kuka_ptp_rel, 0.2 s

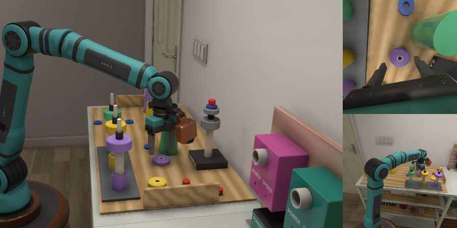R joints 1 11 95 0 74 29, 759 -12 884, 0 0 -100, 50 87 0, 75. Base. Camera 1163 -1150 1436, -29 90 -33, 95 32 4

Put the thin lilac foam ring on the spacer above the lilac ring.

PTP_REL {A1 0.01, A2 0.26, A3 1.07, A4 0.00, A5 -1.31, A6 -0.01}
